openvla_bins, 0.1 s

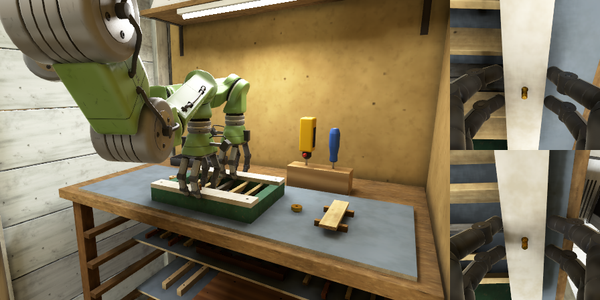R -64 101 764, 0 98 20, -51 17 -84, 45, tips 18 -30 147, 18 31 147, -18 30 147, -18 -30 147. L 31 70 920, 1 98 19, 51 -17 84, 44, tips 18 29 147, 18 -31 147, -18 -30 147, -18 30 147. Base. Camera 310, -1 -98 -20

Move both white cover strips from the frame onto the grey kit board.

128 128 128 128 128 128 53 128 127 128 128 126 128 128 129 128 128 130 128 128 128 128 128 128 128 53 128 130 128 128 130 128 128 126 128 128 126 128 128 128 128
